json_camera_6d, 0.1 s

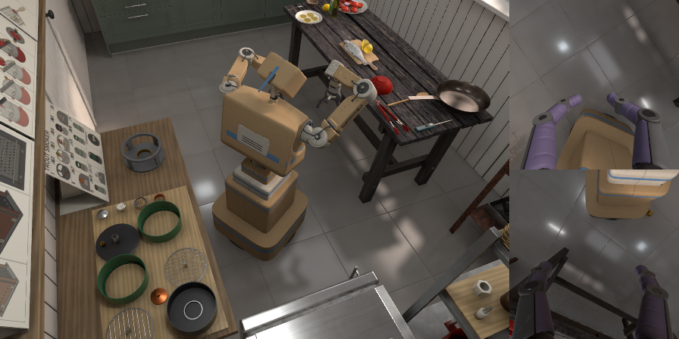R 412 -322 1985, -2 64 77, -80 -47 38, 126, tips 0 -74 146, 0 74 147. L 137 -438 2341, 4 39 92, 98 15 -10, 38, tips 0 28 146, 0 -26 147. Base. Camera 2148, 2 -64 -77
{"right": {"position": [0.412, -0.322, 1.985], "rotation": [-0.606, 0.604, -0.517, -0.795, -0.474, 0.378], "gripper": 0.126, "thumb": [0.000, -0.074, 0.146], "index": [0.000, 0.074, 0.147]}, "left": {"position": [0.137, -0.438, 2.341], "rotation": [0.183, -0.908, 0.376, 0.982, 0.155, -0.104], "gripper": 0.038, "thumb": [0.000, 0.028, 0.146], "index": [0.000, -0.026, 0.147]}, "base": [0.000, 0.000, 0.000]}

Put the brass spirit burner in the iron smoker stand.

{"right": {"position": [0.412, -0.320, 1.988], "rotation": [-0.606, 0.604, -0.517, -0.795, -0.474, 0.378], "gripper": 0.126, "thumb": [0.000, -0.074, 0.146], "index": [0.000, 0.074, 0.147]}, "left": {"position": [0.137, -0.436, 2.344], "rotation": [0.184, -0.908, 0.377, 0.982, 0.156, -0.104], "gripper": 0.038, "thumb": [0.000, 0.028, 0.147], "index": [0.000, -0.027, 0.147]}, "base": [0.000, 0.000, 0.000]}
